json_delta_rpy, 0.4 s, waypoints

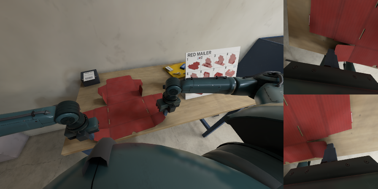R 346 -250 30, 1 -2 -100, -2 -100 2, 0. L 342 145 31, -1 1 -100, 0 -100 -1, 0. Base. Head -19 46. Camera 105 -26 499, 66 -23 -72, -32 -95 0

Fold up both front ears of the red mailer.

{"right": {"position": {"x": 0.2, "y": 37.3, "z": 27.9}, "rotation": {"roll": 0.5, "pitch": -0.1, "yaw": 0.1}, "grip": 0.01}, "left": {"position": {"x": -0.3, "y": -35.1, "z": 27.9}, "rotation": {"roll": -0.4, "pitch": 0.0, "yaw": -0.1}}, "base": {"forward": -0.1, "left": 0.0, "turn_left": 0.0}}
